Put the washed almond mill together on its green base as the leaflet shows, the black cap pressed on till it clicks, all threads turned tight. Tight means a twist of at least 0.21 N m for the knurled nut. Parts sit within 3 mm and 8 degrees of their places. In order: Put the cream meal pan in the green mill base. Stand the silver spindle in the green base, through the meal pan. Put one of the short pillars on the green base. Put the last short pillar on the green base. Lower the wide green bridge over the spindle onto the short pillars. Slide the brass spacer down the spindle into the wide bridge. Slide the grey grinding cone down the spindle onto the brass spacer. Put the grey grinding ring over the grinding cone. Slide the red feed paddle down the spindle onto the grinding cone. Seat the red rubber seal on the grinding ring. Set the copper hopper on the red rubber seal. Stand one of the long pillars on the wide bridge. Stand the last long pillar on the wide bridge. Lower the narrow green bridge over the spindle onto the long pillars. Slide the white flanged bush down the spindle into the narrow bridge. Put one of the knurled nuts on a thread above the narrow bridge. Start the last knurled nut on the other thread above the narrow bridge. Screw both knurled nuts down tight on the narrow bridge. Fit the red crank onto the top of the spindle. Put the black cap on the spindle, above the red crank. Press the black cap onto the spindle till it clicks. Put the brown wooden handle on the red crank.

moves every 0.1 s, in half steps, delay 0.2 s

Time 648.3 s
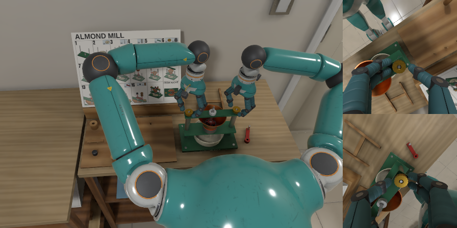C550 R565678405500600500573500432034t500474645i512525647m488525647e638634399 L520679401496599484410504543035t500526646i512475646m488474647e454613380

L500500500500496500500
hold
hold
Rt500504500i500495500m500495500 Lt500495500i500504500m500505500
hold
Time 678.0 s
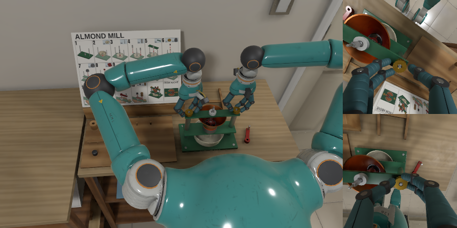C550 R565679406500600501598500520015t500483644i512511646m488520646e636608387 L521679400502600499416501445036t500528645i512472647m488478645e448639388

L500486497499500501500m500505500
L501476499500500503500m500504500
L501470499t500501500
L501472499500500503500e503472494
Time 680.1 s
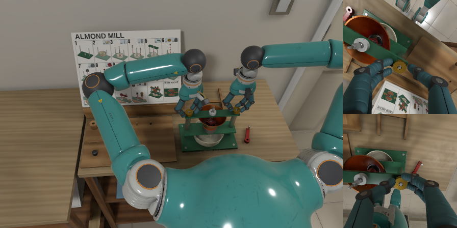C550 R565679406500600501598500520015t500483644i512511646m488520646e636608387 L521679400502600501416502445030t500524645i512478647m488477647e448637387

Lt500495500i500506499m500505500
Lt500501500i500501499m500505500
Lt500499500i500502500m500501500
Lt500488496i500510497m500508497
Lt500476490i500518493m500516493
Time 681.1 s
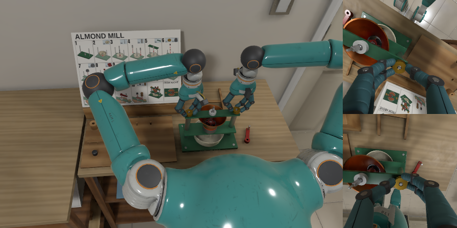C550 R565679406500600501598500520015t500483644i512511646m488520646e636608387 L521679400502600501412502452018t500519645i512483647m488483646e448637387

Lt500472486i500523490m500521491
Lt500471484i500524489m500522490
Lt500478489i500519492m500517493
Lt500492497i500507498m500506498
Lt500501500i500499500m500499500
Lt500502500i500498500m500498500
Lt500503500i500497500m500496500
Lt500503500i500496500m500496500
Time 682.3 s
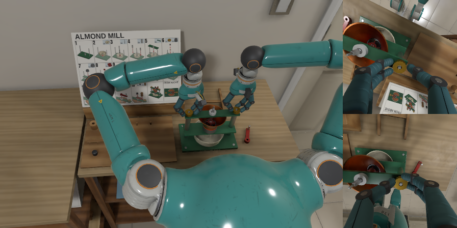C550 R565679406500600501598500520015t500483644i512511646m488520646e636608387 L521679400502600501409502458031t500525645i512477647m488477646e448638387

L500500497500496500500
L500500497500480500500
L500500497500458500500
L503500497500430500500e497482494
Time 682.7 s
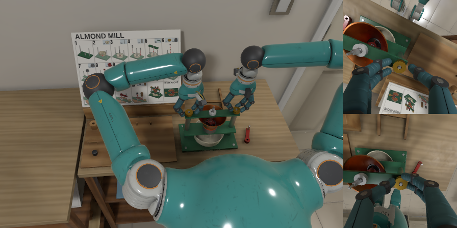C550 R565679406500600501598500520015t500483644i512511646m488520646e636608387 L520679400502600501411502455035t500526645i512474647m488474646e448638387

L502500496500410500500
L502498496501402499500
L503498497501400499500e499480493
L503500497500400500500
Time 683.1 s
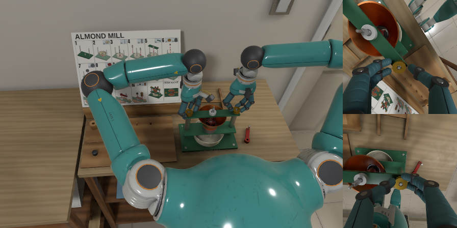C550 R565679406500600501598500520015t500483644i512511646m488520646e636607387 L521679399502600501448502415035t500526645i512474647m488474646e448635386

L504498499500398500500
L504498499501398499500e502476493
L503500500501398499500
L501498499500400500500
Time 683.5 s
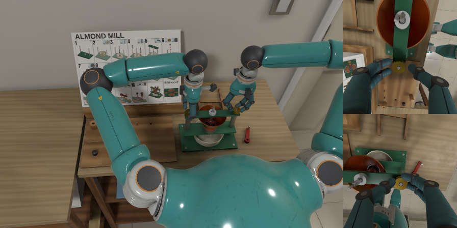C550 R565679406500600501598500520015t500483644i512511646m488520646e636608387 L521679399500600502521502402035t500526645i512474647m488474646e448631385

L503498500500402500500
L503498500501420499500e506482495
L501500499501444499500
L501500499500468500500
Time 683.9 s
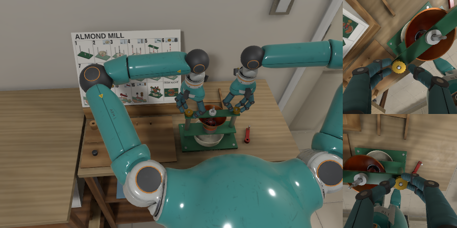C550 R565679406500600501598500520015t500483644i512511646m488520646e636608387 L521679400499600501580502440035t500526645i512474647m488474646e449627384

hold
hold
hold
Lt500496500i500506499m500505500
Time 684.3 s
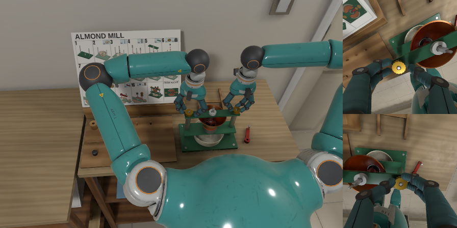C550 R565679406500600501598500520015t500483644i512511646m488520646e636608387 L521679400499600501591501458035t500526645i512474647m488474646e449625384

hold
Lt500496500i500506500
Lt500496500i500505500m500505500
Lt500496500i500504500m500505500
Lt500496500i500505500m500499500
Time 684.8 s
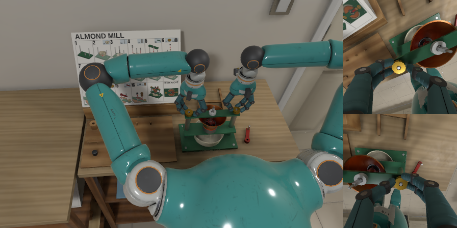C550 R565679406500600501598500520015t500483644i512511646m488520646e636608387 L521679400499600501590501457026t500522645i512480646m488478646e449625384

Lt500501500i500501500m500501500
Lt500490496i500508497m500509497
Lt500479491i500516493m500519493
Lt500479491i500517493
L502498496500514500500
L502498496500540500500
L502498496501544501500t500478490i500518493m500520493
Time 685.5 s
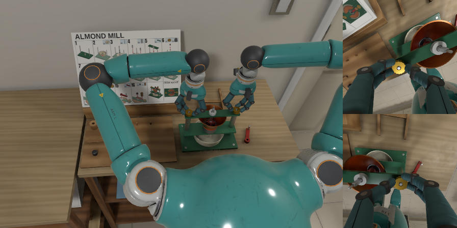C550 R565679406500600501598500520015t500483644i512511646m488520646e636608387 L521679400499600501590501457019t500518645i512483646m488481646e449625384

L500498494501526501500t500475488i500520492m500522492
Lt500473485i500523490m500523490
L499498496t500473486
L499498496499502501500
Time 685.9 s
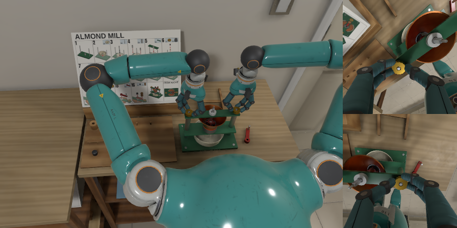C550 R565679406500600500598500520015t500483644i512511646m488520646e636608387 L522679400499600502578502438019t500518645i512483646m488481646e449627384

Li500522491m500524490
hold
L497498494500518500500
L497498494499546501500e496500498
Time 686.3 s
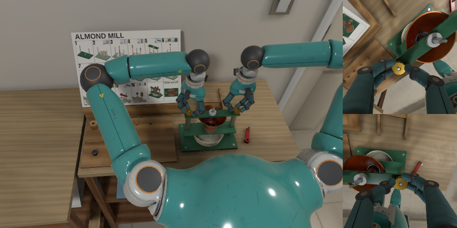C550 R565679406500600500598500520015t500483644i512511646m488520646e636608387 L522679400499600502578502438018t500518644i512484646m488481646e449627384

L496498493499550501500
L495498491499528501500i500515493m500525489
hold
hold
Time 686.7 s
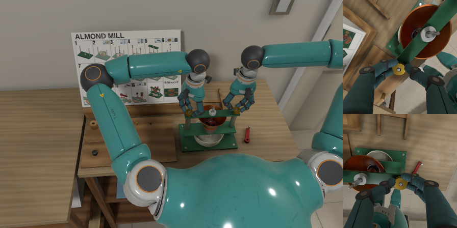C550 R565679406500600500598500520015t500483644i512511646m488520646e636608387 L522679400500600502562502421017t500518644i512488645m488480647e449627384

hold
L496500496499540501500
L495500494499572501500
R503500492 L496500496500556500500i500519492
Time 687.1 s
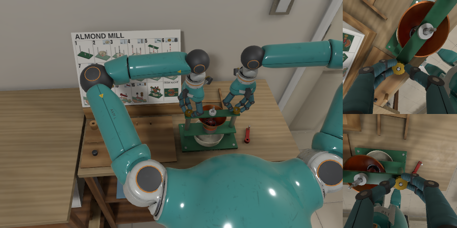C550 R565679406500600500598500520015t500483644i512511646m488520646e636608387 L522679400500600502559502419017t500518644i512486645m488480647e449627384

L500500497
Li500523490m500522490
hold
Rm500468483 L501500499500508500500
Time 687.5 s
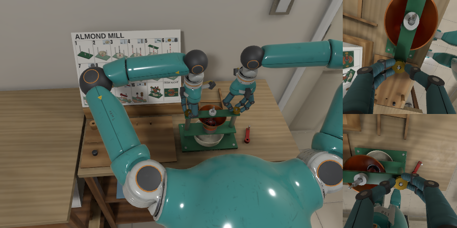C550 R565679406500600501598500520015t500483644i512511646m488520646e636608387 L521679399500600502528502404018t500518644i512483646m488482646e448630385

L501500499500532500500
L501500499500554500500
L500500497500542503500
Li500521491m500524490
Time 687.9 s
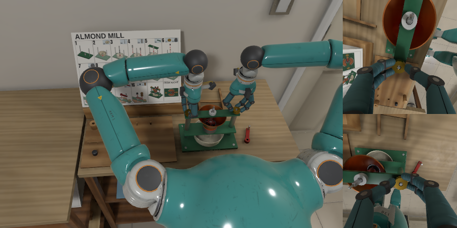C550 R565679406500600501598500520015t500483644i512511646m488520646e636608387 L521679399501600502520502402019t500518644i512483646m488482646e448631385

Li500516493m500525489
hold
L494500497500506500500
L494500497500530500500e493498496
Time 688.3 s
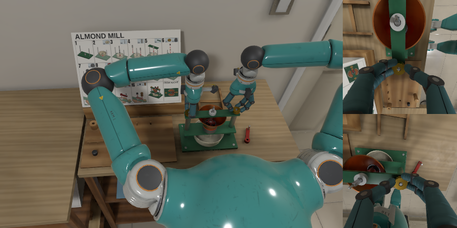C550 R565679406500600501598500520015t500483644i512511646m488520646e636608387 L522679399501600502502502400017t500517644i512487645m488481646e449632386

L494500497499552501500
L493500498500540503500
hold
L499500499500504500500
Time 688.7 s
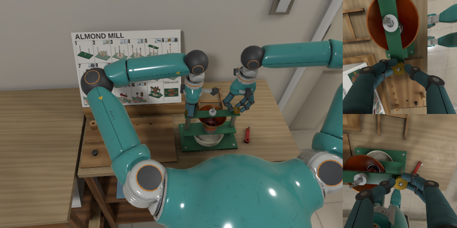C550 R565679406500600501598500520015t500483644i512511646m488520646e636608387 L522679399501600502483502402017t500517644i512486645m488480646e448632386

hold
hold
L499500499500540500500
L499500499499572501500
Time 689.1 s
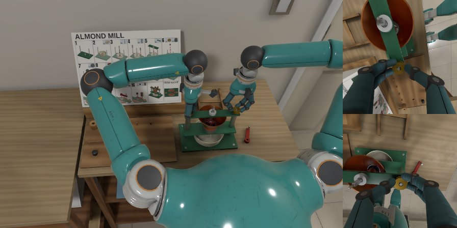C550 R565679406500600501598500520015t500483644i512511646m488520646e636608387 L521679399501600502476502403017t500517644i512485645m488481646e448632386

L500500497499554501500i500520492
L503500497500522500500
hold
hold
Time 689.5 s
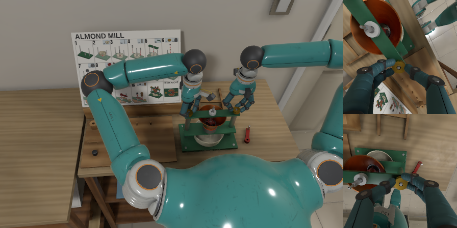C550 R565679406500600501598500520015t500483644i512511646m488520646e636608387 L521679399502600501446502416019t500518644i512483646m488481646e448635386

L500500497500530500500
L499500499500554500500
L500500500500542503500
L497500503501518501500i500516493m500526489
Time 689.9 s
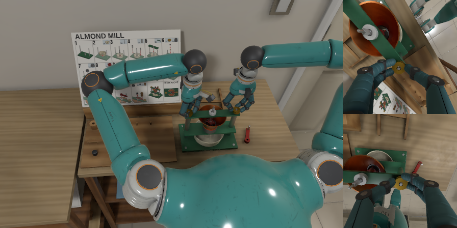C550 R565679406500600501598500520015t500483644i512511646m488520646e636608387 L521679399502600501438502422018t500517644i512483646m488481646e448635387

Li500513494
L497500503500502500500
Rt500521491i500496499m500475489
R503498492t500507497i500499499m500491497
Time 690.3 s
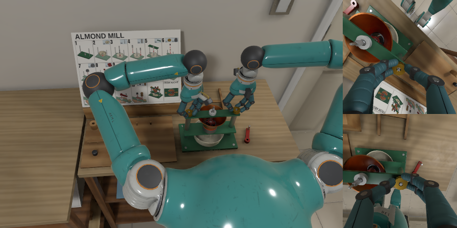C550 R565679406500600501598500520015t500483644i512511646m488520646e636608387 L521679398502600501425502434016t500517644i512488645m488480646e448637387

Rt500499500i500501500m500501500
Rt500498500i500502500m500502500
Rt500498500i500504500m500503500
Rt500497500i500505500m500504500
R502500493t500494500i500513500m500505500
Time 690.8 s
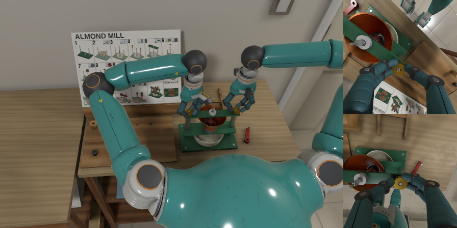C550 R565679406500600501598500520020t500480645i512512646m488522646e636608387 L521679398502600501425502434016t500517644i512488645m488480646e448637387

Rt500493500i500514500m500502500
Rt500494500i500513499
Rt500499500i500504500
R499500501500496500500i500499500
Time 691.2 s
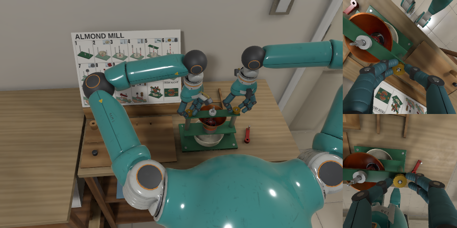C550 R565679404500600500598500521033t500474645i512523646m488526646e636608386 L521679398502600501425502434016t500517644i512489645m488480646e448637387

R499502501500476500500
R499502499500450500500 Li500512495m500527488
R499502496500420500500
R500500497499400499500e503516509
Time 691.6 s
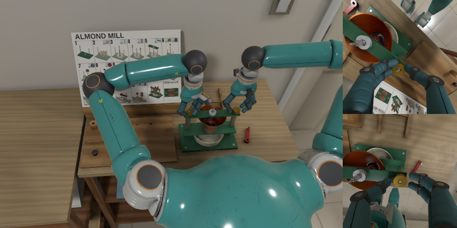C550 R565679405500600500596500528036t500473645i512527646m488525646e636608387 L521679398502600501425502434016t500517644i512489645m488480646e448637387

R500500500499410499500 Le500492497
R500500500500434500500
R500500500500464500500
R499502501500488500500
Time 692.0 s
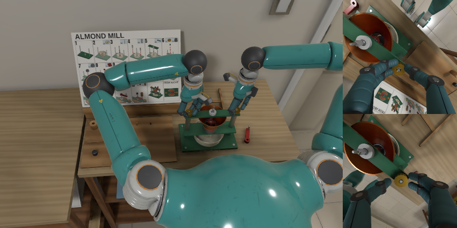C550 R565679404501600500561500580035t500473645i512526646m488525646e637611389 L521679398502600501425502434016t500517644i512488645m488480646e448636387

R499500501
hold
Rt500503500i500497500m500497500
Rt500504500i500496500m500496500
Rt500504500
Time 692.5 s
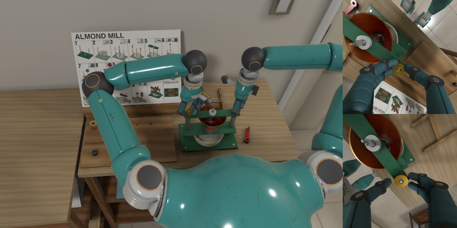C550 R565679404500600500547500588035t500473645i512526646m488525646e637612389 L521679398502600501425502434016t500517644i512488645m488480646e448636387

Rt500504500i500496500m500496500
Rt500504500i500496500m500496500
Rt500504500m500496500
Rt500504500i500501500m500496500
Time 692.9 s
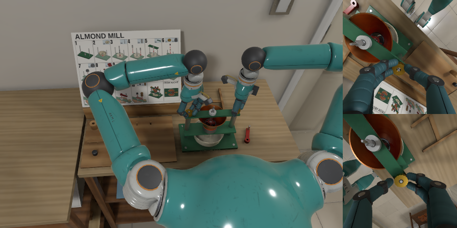C550 R565679404500600500547500588026t500478645i512522646m488521646e637612389 L521679398502600501425502434016t500517644i512488645m488480646e448636387

Rt500499500i500499500m500501500 Li500511496m500528487
Rt500510496i500491497m500492497
Rt500520491i500482494m500484494
R499500501500504500500t500520491
R497500500500530500500
R497500500500554500500t500521491i500483494m500484494
R499500501500542500500t500523489i500481493m500482493
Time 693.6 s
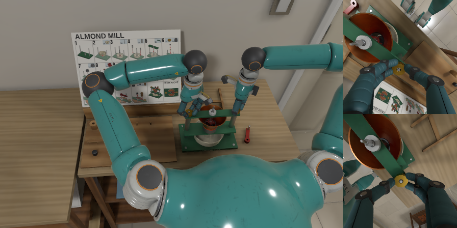C550 R565679404501600500548500588019t500482644i512520646m488517646e637612389 L521679398502600501425502434016t500517644i512488645m488480646e448636387

R497500503t500526487i500479491m500479491
Rt500527486i500477491
Rm500481492
R496500504500506500500
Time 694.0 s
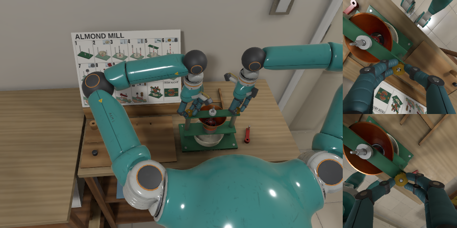C550 R566679403501600500569499573018t500483644i512520646m488516645e637611388 L521679398502600501425502434016t500517644i512488645m488480646e448636387

R496500504500524500500
R496500504501542501500e496488493
R497500506501532501500
R497500503500514500500
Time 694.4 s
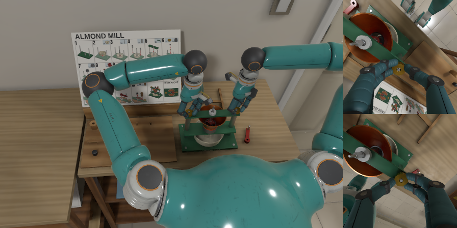C550 R565679403501600500576499565018t500483644i512520646m488516645e637611388 L521679398502600501425502434016t500517644i512488645m488480646e448636387

R499500501
hold
R499500501500504500500
R499500501500520500500
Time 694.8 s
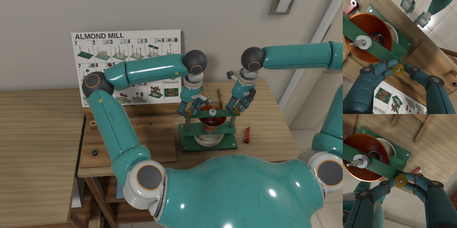C550 R565679404501600500583499556017t500483644i512518646m488517646e637610388 L521679398502600501425502434016t500517644i512488645m488480646e448636387

R499500501500534500500
R499500501500526500500
R500500500i500480491m500478491
hold
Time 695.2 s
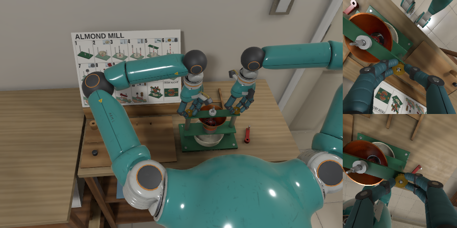C550 R565679404501600501590499543017t500483644i512517646m488518646e636609387 L521679398502600501425502434016t500517644i512488645m488480646e448636387

hold
R500500500499524501500
R500500500499542501500
R501500499499532499500
hold
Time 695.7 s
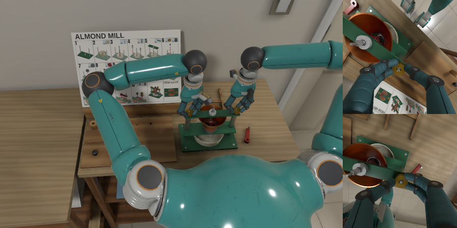C550 R565679404500600500593500536017t500483644i512517646m488518646e636609387 L521679398502600501425502434016t500517644i512488645m488480646e448636387

hold
R500500497500504500500t500520491i500486494m500482493 Lt500480490i500508497m500522490
Rt500507497i500495498m500493498 Lt500493497i500503499m500508497
Rt500499500i500501500m500501500 Lt500501500i500499500m500499500
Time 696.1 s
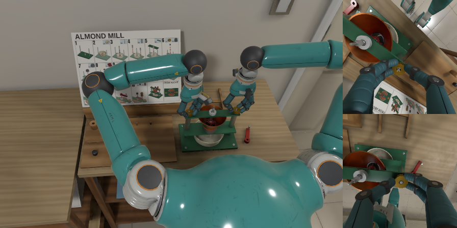C550 R565679405501600500597499524018t500483644i512517646m488519646e636608387 L521679398502600501425502434016t500517644i512488645m488480646e448636387

Rt500498500i500502500m500502500 Lt500502500i500498500m500498500
Rt500497500i500503500m500503500 Lt500503500i500497500m500497500
Rt500496500i500504500m500503500 L497500503t500503500i500496500m500496500
Rt500494500i500506500m500504500 Lt500507500i500488500m500494500
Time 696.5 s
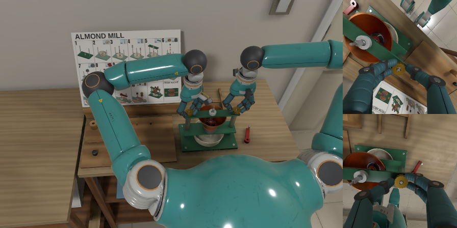C550 R565679405500600500597500523023t500480645i512519646m488521647e636608387 L521679399502600501424502435021t500520645i512486645m488477646e448636387

Rt500495501i500506500 Lt500506501i500487501m500496500
Rt500496501 Lt500504501i500487501m500499500
Ri500502501 Li500495501m500501500
R501498501 L500498500i500500501
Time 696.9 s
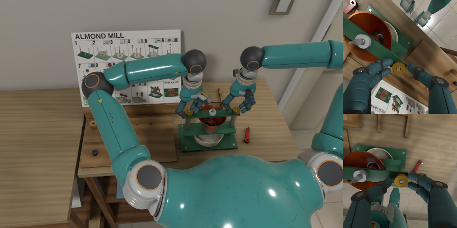C550 R565679404501600500597499523034t500475645i512526646m488525647e636608387 L521679399502600501424502435036t500526645i512475646m488472647e448636387

R500488500500498500500i500499500 L500486500i500503500
R500474500500494500500 L497474500
R501458499500478500500e503486489 L480468494500496500500
R501448499500460500500e505490490 L459466489500490500500
